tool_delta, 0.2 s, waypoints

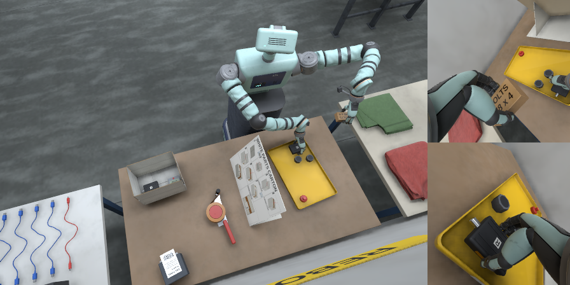R 500 1459 654, -15 99 4, 33 9 -94, 56, tips 13 6 105, 18 74 105, 3 75 105. L 653 1126 678, -1 99 17, -5 -17 98, 39, tips 12 -12 104, 18 -63 105, 3 -63 106. Base. Camera 1480, -2 90 43, 100 2 0

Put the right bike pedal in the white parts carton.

R496498469500500500485t502532494i500479498m500487498 L525484475504505504485t502469492i499518495m500512497
